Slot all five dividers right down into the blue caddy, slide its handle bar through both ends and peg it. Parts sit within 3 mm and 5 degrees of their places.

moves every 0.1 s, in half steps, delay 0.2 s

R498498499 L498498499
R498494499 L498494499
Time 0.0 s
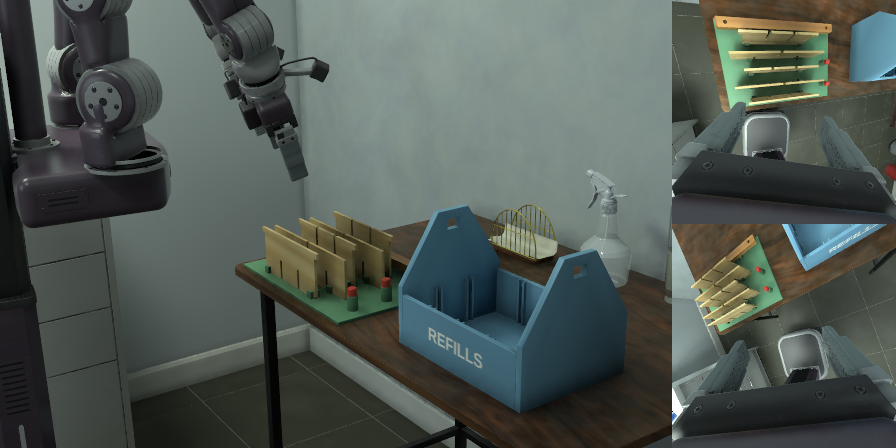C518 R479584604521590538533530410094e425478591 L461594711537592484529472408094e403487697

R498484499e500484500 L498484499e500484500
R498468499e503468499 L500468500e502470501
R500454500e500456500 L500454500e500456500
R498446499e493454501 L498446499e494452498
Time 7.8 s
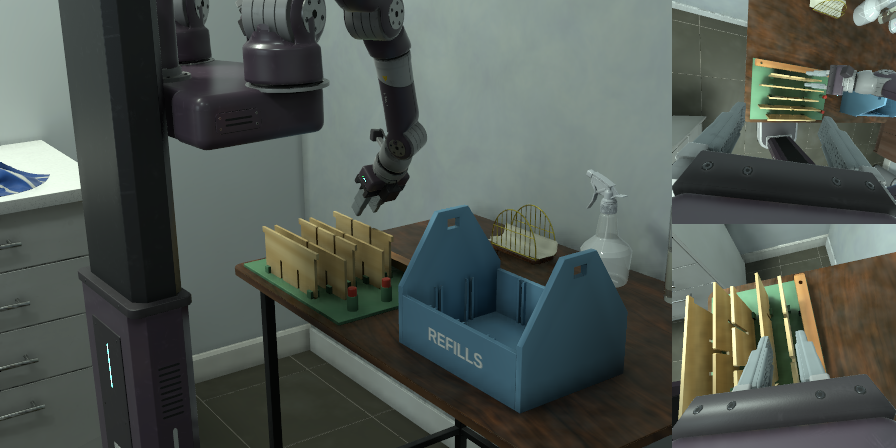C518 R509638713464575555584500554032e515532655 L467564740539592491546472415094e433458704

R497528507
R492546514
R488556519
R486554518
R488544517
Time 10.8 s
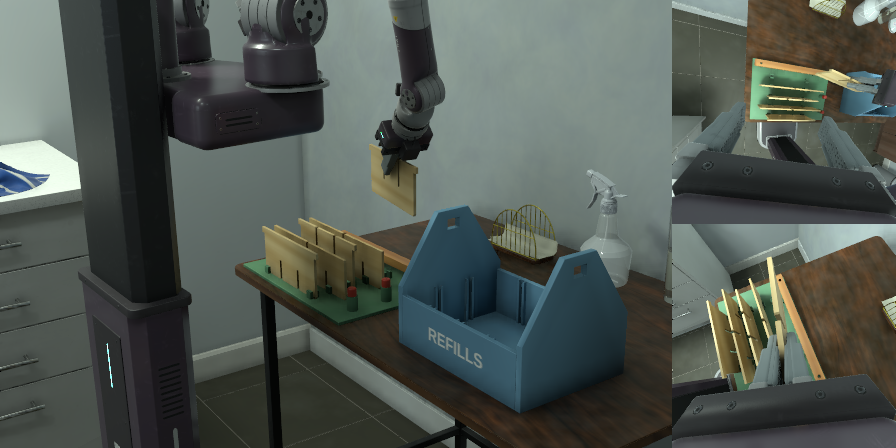C518 R523609690478576562594500534010e519503638 L467564740539592491546472415094e433458704

R551436415500532500500
R550440413499534502500
R553450407499534502500
R556460404500534500500
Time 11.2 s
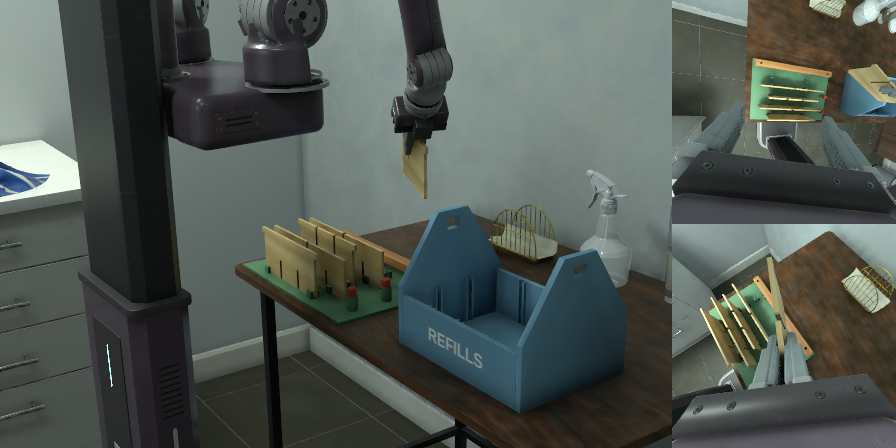C518 R534596673493575566599499511010e518489623 L467564740539592491546472415094e433458704

R558470401500534500500
R558478399498534499500
R559490397498534499500
R559498397498534499500
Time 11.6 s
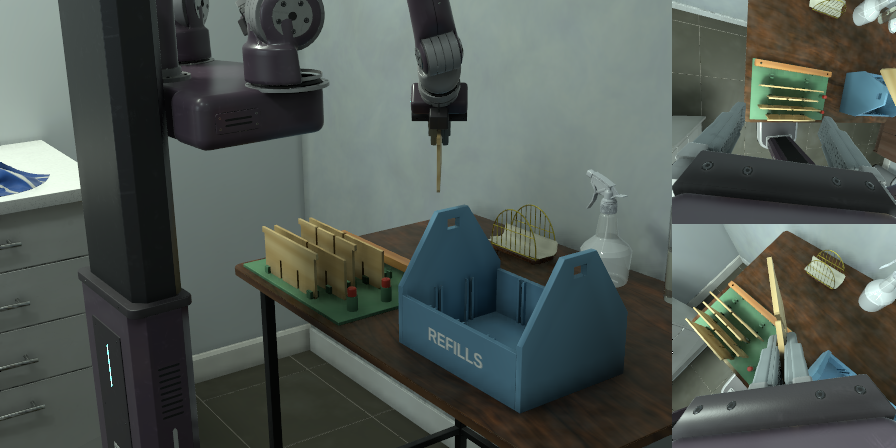C518 R545588652509575566599500486010e517481609 L467564740539592491546472415094e433458704

R560502395498534499500
R560506395498534499500
R558518394498536499500
R557530398498538499500
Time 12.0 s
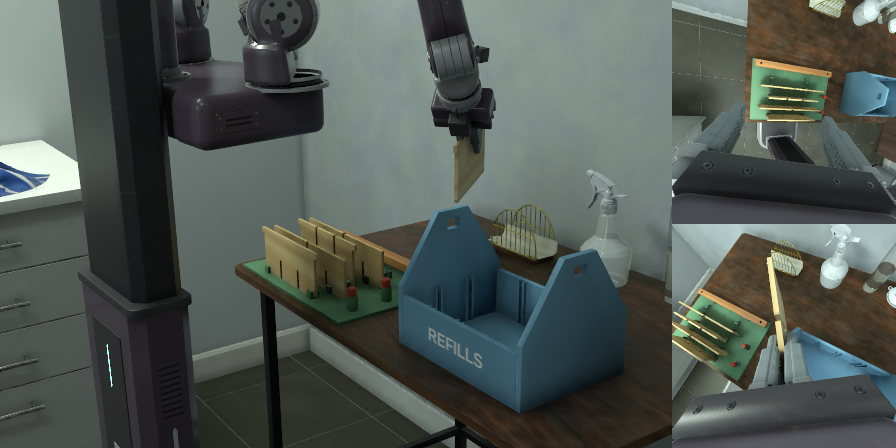C518 R558588631524575561593500463010e519480597 L467564740539592491546472415094e433458704

R554546404498538499500
R549560410498538499500
R543576420498540499500
R536588431498538499500
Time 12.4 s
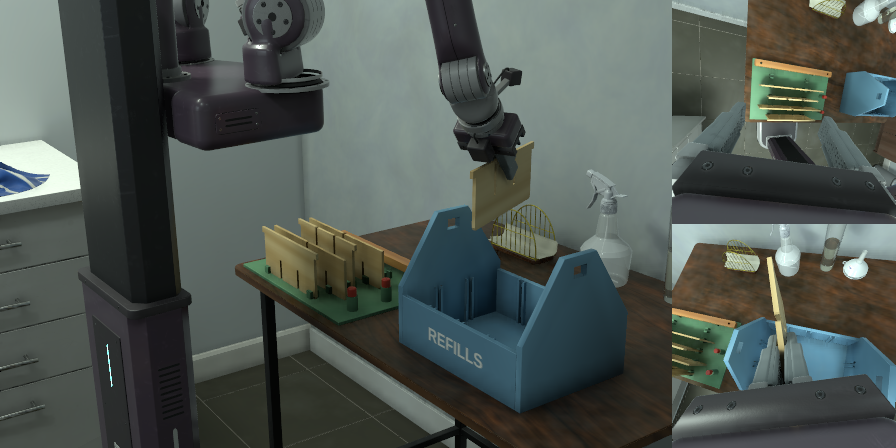C518 R569596611539575553581500441010e523486586 L467564740539592491546472415094e433458704

R530594441498536499500
R524592449498534499500
R516572463498526499500
R508546475498518499500
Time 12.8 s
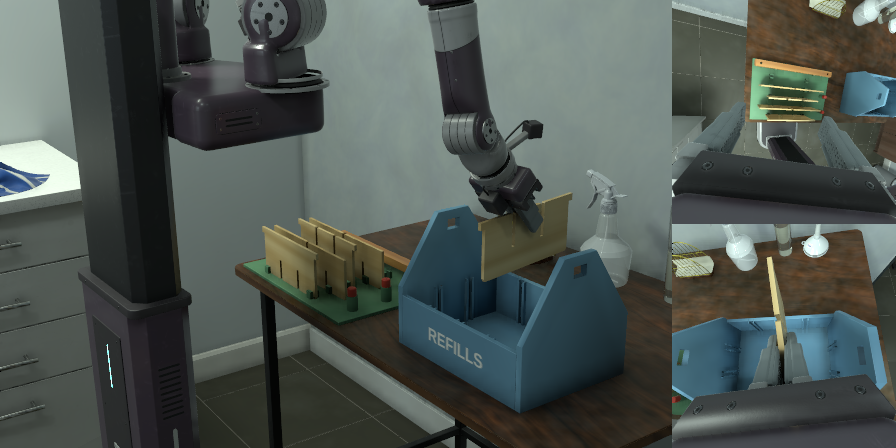C518 R577615597551575542563501422010e528502579 L467564740539592491546472415094e433458704

R503520488
R500506496498504499500
hold
hold
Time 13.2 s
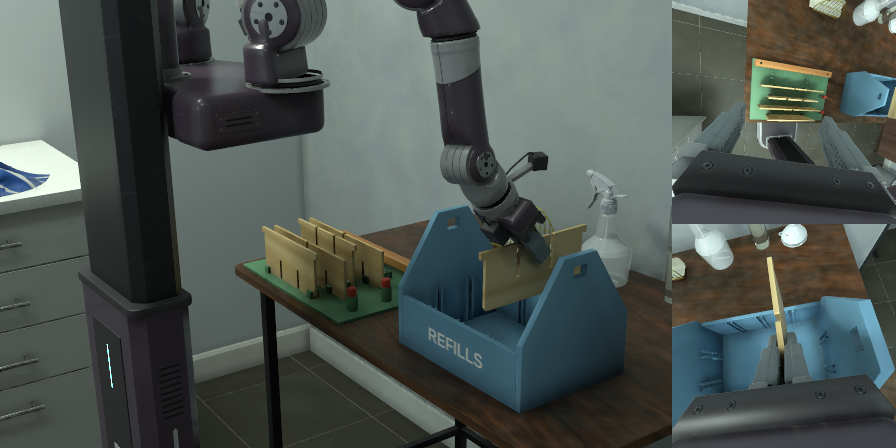C518 R579623593555575536555500416010e530513578 L467564740539592491546473415094e433458704

R503508493
R507518488
R507524488
R506524492
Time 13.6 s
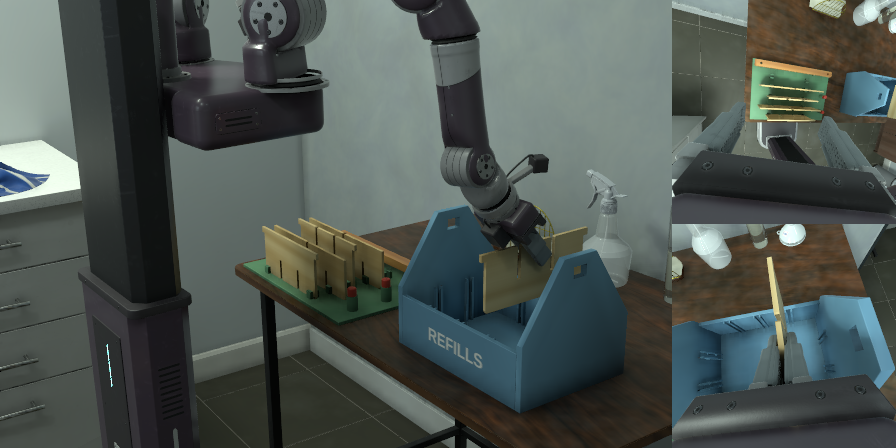C518 R579625592555575536554500416010e530514578 L467564740539592491546472415094e433458704

R502524494
R499522497
R496522498
R497522501
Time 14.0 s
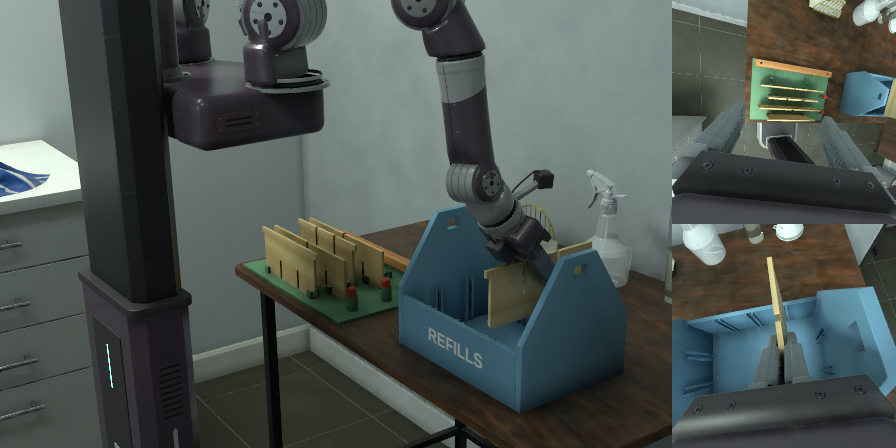C518 R581631591555575536554500416010e532520576 L467564740539592491546472415094e433458704

R498522499
R498524499
R496536500
R498546499
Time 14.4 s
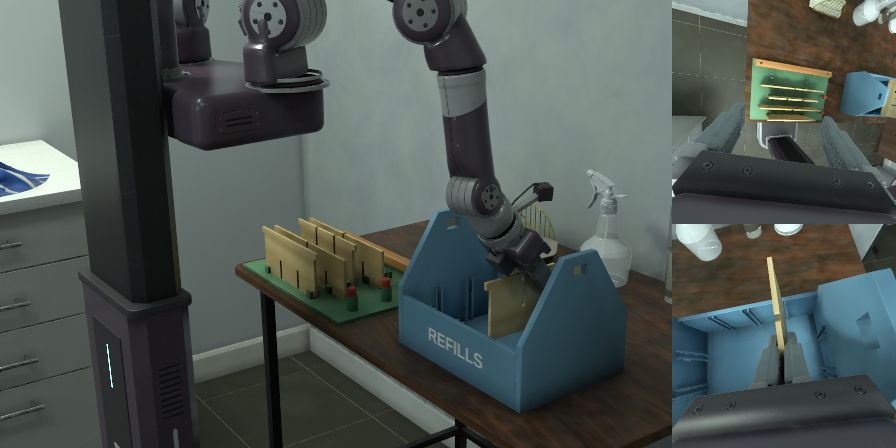C518 R581636591556575536554500416010e532525576 L467564740539592491546472415094e433458704

R498552499
R498552499
R497548501
R497542501
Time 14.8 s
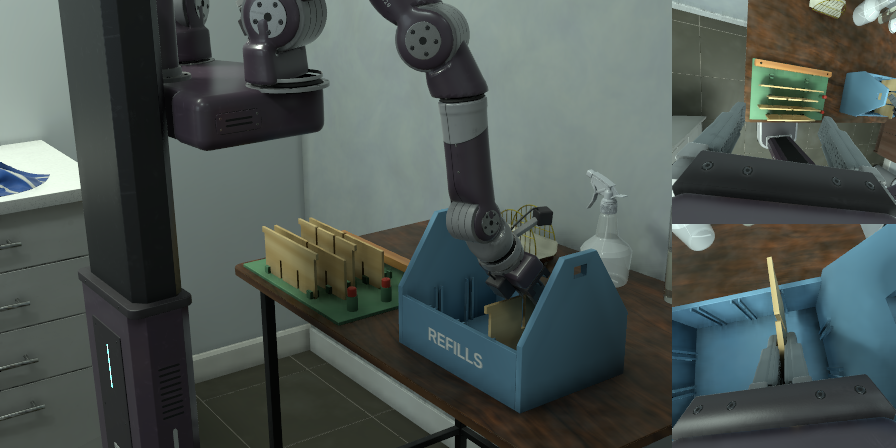C518 R581646591555575536554500416010e533534576 L467564740539592491546472415094e433458704

R498530499
R498520499
hold
hold
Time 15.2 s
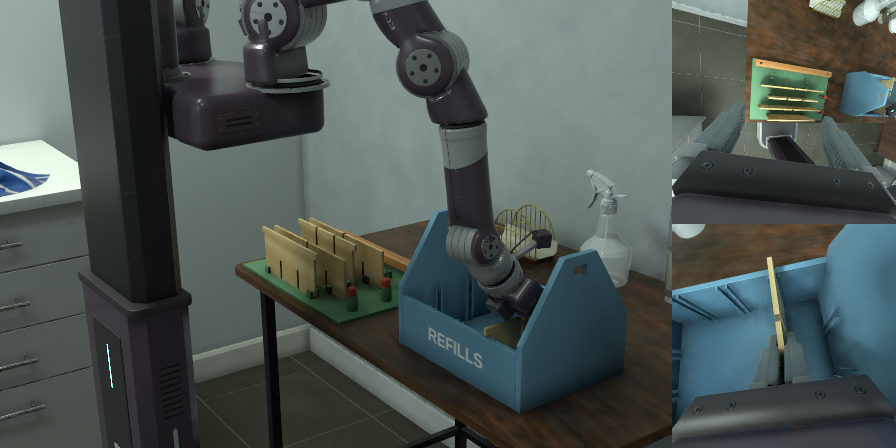C518 R581654591555575536554500416010e533543576 L467564740539592491546472415094e433458704

hold
R498498499
hold
hold
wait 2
